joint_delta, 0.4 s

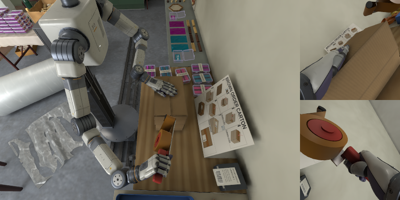R joints -4 31 41 70 -42 60 44, 497 -601 1074, 96 -13 -23, 26 51 82, 0, tips 43 71 101, 17 33 81, 6 30 78, -8 24 75, -18 25 76. L joints 46 8 -96 98 -16 -70 84, 460 -153 948, 38 -17 -91, -83 37 -42, 28, tips 52 -105 74, 27 -144 97, 4 -154 102, -18 -145 97, -40 -123 85. Torso joints 853. Base. Camera 433 -711 1719, -5 56 -82, 100 3 -5

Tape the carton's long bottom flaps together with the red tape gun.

R574581428457431601338500t499514487i499500498m500501497r499501499l505499493 L502499502492530503488485t499501501i500505504m503511510r500502502l500500499 B500500500
